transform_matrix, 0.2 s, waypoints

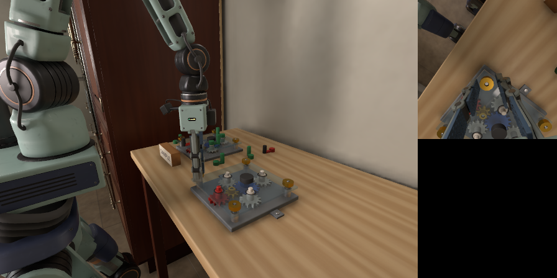R 325 -128 66, 0 -1 -100, 64 77 0, 35. Base. Camera 61 -583 332, 52 79 -32, 82 -56 -4
matrix: -0.768 0.641 -0.001 0.325 0.641 0.768 -0.005 -0.128 -0.003 -0.005 -1.000 0.066; gripper: 0.035
base: 0.000 0.000 0.000

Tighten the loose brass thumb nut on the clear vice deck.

matrix: -0.901 0.435 0.000 0.326 0.435 0.901 -0.006 -0.128 -0.003 -0.005 -1.000 0.066; gripper: 0.016
